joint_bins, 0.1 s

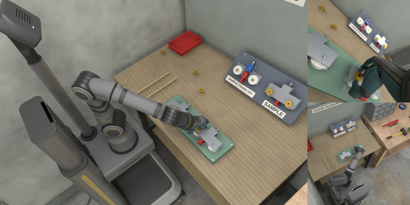R joints 33 -10 -23 123 30 43 -61, 314 -259 39, -1 1 -100, 97 -24 -2, 16, tips 14 19 90, 14 60 92, 6 37 62. Torso joints 388. Base. Camera -17 -661 891, 25 59 -77, 80 -57 -17

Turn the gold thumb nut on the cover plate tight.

130 147 124 110 135 160 89 51 128 128 128 128 128 128 128 128 128 128 128 128 128
